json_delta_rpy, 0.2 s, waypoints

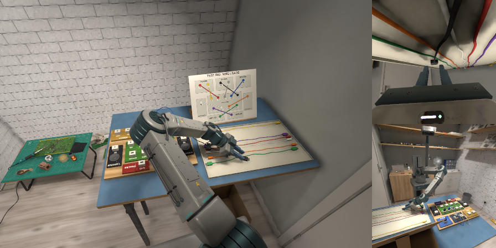R 450 -289 837, -40 -72 -57, 87 -50 1, 27. Base. Head -16 43. Camera 3 128 1550, 70 -20 -68, -28 -96 0

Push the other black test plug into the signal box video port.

{"arm": {"position": {"x": 0.3, "y": -4.3, "z": -2.1}, "rotation": {"roll": 0.0, "pitch": 0.0, "yaw": -2.5}}}
